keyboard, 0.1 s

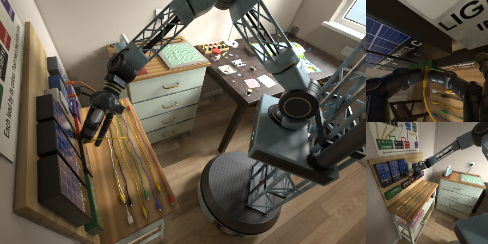R -268 517 350, -30 48 -82, -30 77 56, 4, tips 0 -17 159, 30 94 176, 0 10 161, -30 94 177. Base. Camera 1519, 8 75 66, 99 -10 0

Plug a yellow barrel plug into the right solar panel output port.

> a3 f1 s1 x4
